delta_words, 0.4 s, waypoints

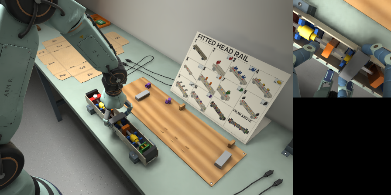R -147 686 658, -12 98 17, 62 21 -76, 85, tips 0 -54 147, 41 25 147, -42 25 147. Base. Camera 752, -1 67 74, 100 2 0

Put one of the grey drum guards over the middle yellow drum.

R right 1 down 1 tipaway 0 open 11t500497500i505506500m497508500 B499500500
